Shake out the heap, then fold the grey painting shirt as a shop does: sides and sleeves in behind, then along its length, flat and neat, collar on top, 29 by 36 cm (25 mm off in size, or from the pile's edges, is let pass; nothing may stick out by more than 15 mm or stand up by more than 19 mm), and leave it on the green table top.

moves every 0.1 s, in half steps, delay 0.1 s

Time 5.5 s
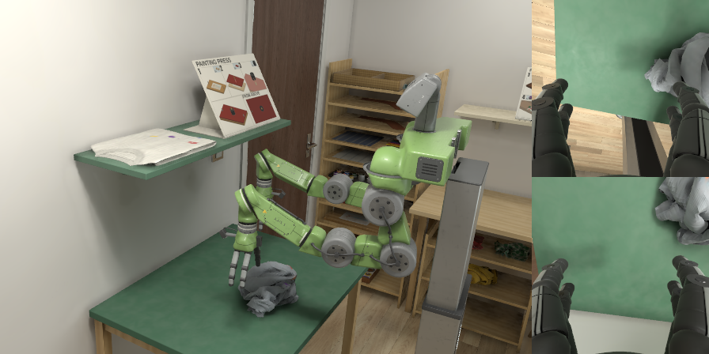C519 R504714735500600500469500405126t518426647i518574647m482574647r482426647e574665704 L491709618500600500531500595126t518574647i518426647m482426647r482574647e561673597

R513500490500506500500t500507500i500493500m500493500r500507500 L509504508500506500500t500493500i500507500m500507500r500493500
R522500480500508500500t500512500i500488500m500488500r500512500 L514510514500508500500t500488500i500512500m500512500r500488500
R529502472500506500500t500511500i500489500m500489500r500511500 L516514521500506500500t500489500i500511500m500511500r500489500
R537504465500506500500t500508499i500496499m500496499r500504499 L521518528500506500500t500492500i500511500m500511500r500489500
R542506459500508500500t500504502i500489502m500489502r500511502 L523522532500506500500t500494500i500504500m500504500r500496500
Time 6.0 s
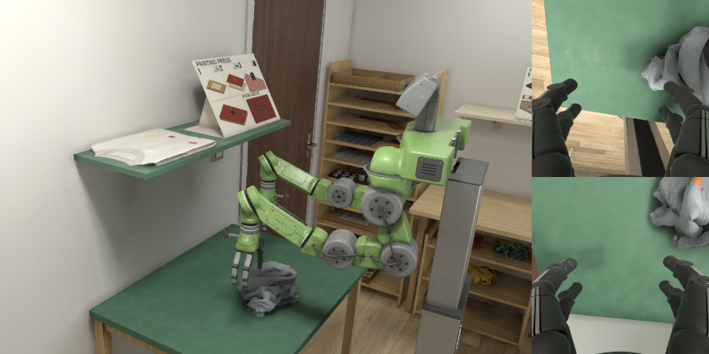C519 R509715730500600500464500407106t518439647i518561647m482561647r482439647e578668701 L493712622500600500536500593106t518561647i518439647m482439647r482561647e562674598

R546506457500508500500t500494500i500499500m500499500r500501500 L526526535500508500500t500495500i500504500m500504500r500496500
R548506454498506499500t500499500i500498500m500498500r500502500e523510485 L526526537502508501500t500498501i500512501m500512501r500488501e509528508
R550506453498506499500t500502499 L528528539502506501500t500504500i500501500m500501500r500499500
R550508453500506500500t500507500i500492500m500492500r500508500 L528528539500506500500t500500499i500499499m500499499r500501499
R546506455500506500500t500520500i500471499m500471499r500529499 L526526537500506500500i500496499m500496499r500504499
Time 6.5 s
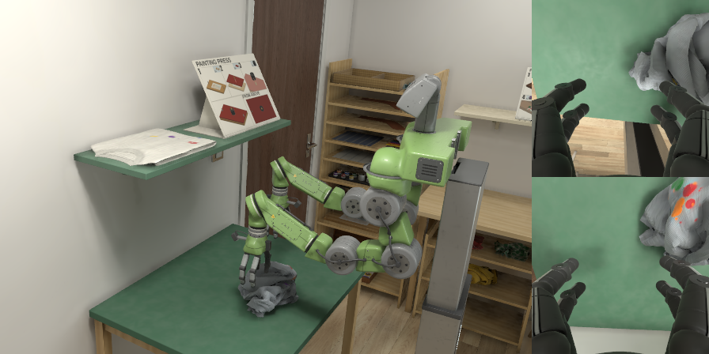C519 R521717719499600500458500409101t518441647i518557647m482557647r482443647e589674694 L499719632499600500541500591095t518558647i518447647m482447647r482553647e566680600

R543506458500508497500t500500499i500502499m500502499r500498499 L524524533500506500500
R538506464498508499500 L520522529502506501500t500499500
R531504469498506499500t500490499 L518518525502508501500
R522502477498506499500 L513512519501508498500
R514502486498506499500 L509506510501506498500
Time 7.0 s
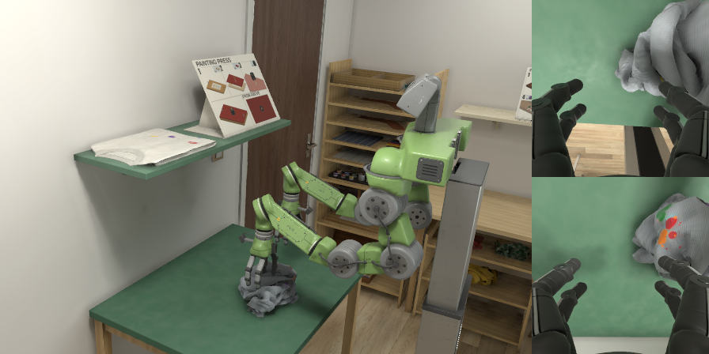C519 R530718709500600500452500412098t518442646i518557647m482557647r482443647e600679688 L505725640499600500547501588095t518556646i518445647m482445647r482555647e568684601

R508502494i500501500m500501500r500499500 L505502504
R504500498500502500500
hold
hold
L503500500
hold
